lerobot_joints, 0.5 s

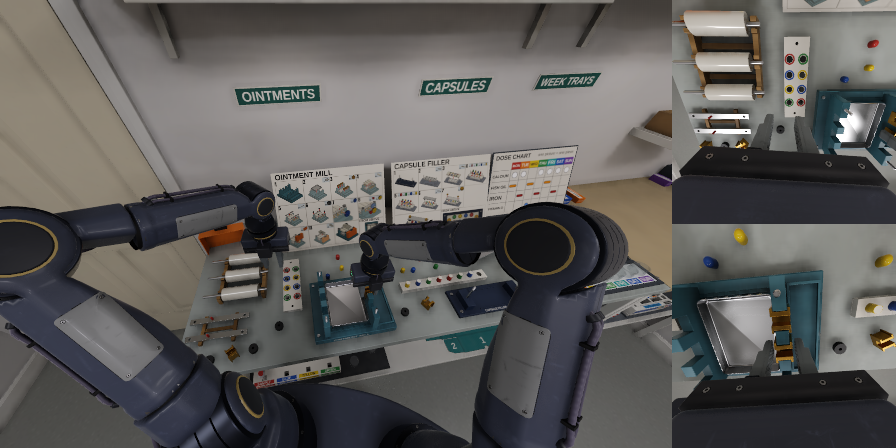R joints -25 42 5 101 -27 50 28, 424 -14 83, -1 0 -100, 35 -94 -1, 30. L joints 47 22 58 107 -41 71 42, 411 261 173, 0 0 -100, 26 -97 0, 30. Torso joints 587. Base. Camera 54 16 705, 71 13 -69, 18 -98 0
{"right_j1.pos": -25.0, "right_j2.pos": 42.1, "right_j3.pos": 5.0, "right_j4.pos": 101.1, "right_j5.pos": -26.9, "right_j6.pos": 50.3, "right_j7.pos": 28.3, "right_grip.pos": 27, "left_j1.pos": 46.7, "left_j2.pos": 22.1, "left_j3.pos": 57.9, "left_j4.pos": 106.8, "left_j5.pos": -41.1, "left_j6.pos": 70.6, "left_j7.pos": 42.1, "left_grip.pos": 27, "t1.pos": 586.9, "forward.pos": 0.0, "left.pos": 0.0, "turn_left.pos": 0.0}

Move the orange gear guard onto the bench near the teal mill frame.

{"right_j1.pos": -24.5, "right_j2.pos": 37.4, "right_j3.pos": 5.2, "right_j4.pos": 101.0, "right_j5.pos": -25.5, "right_j6.pos": 55.0, "right_j7.pos": 27.2, "right_grip.pos": 27, "left_j1.pos": 47.0, "left_j2.pos": 22.8, "left_j3.pos": 53.2, "left_j4.pos": 102.9, "left_j5.pos": -42.4, "left_j6.pos": 69.1, "left_j7.pos": 49.0, "left_grip.pos": 22, "t1.pos": 587.0, "forward.pos": 0.0, "left.pos": 0.1, "turn_left.pos": 0.0}
